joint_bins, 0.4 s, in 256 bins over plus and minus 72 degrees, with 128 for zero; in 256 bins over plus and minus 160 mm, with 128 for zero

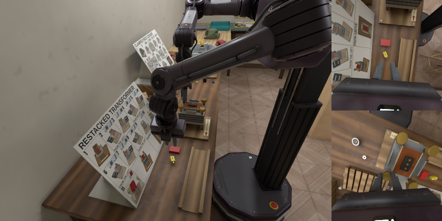R joints 92 15 -106 94 -74 0 160, 448 -19 151, 0 0 -100, -15 99 0, 24. L joints 104 46 -131 84 -54 27 -156, 520 278 141, -7 -25 -97, -96 27 0, 20. Torso joints 789. Base. Camera 514 775 629, 3 -82 -57, -100 0 -6

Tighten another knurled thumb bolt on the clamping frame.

128 128 128 128 128 128 131 90 128 128 128 128 128 128 128 46 129 128 128 128
